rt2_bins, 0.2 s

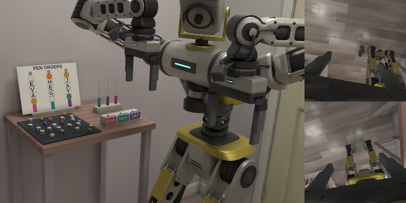R 280 11 271, 0 0 -100, 0 -100 0, 110. L 278 359 244, 0 0 -100, 0 -100 0, 110. Base. Camera 841 820 501, -58 -77 -28, -81 59 6

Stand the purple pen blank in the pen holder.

0 128 128 128 128 128 128 0 128 128 128 128 128 128 0 132 128 128
